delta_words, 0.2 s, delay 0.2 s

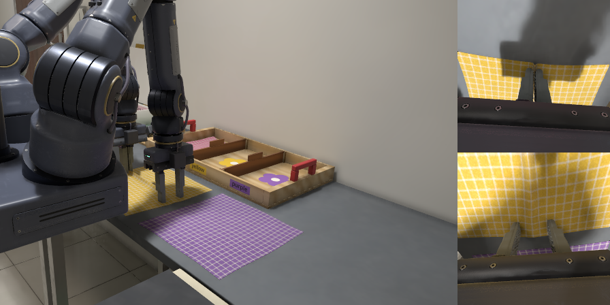R -115 398 851, 7 100 -7, 74 0 67, 41. L -258 398 1005, 6 100 -7, 74 0 67, 2. Base. Camera 1192, 2 31 95, 100 -6 0

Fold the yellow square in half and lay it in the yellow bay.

R right 1 down 2 near 1 tipaway 0 close 12 L right 1 down 3 away 1 tipaway 0 open 1 B500500500
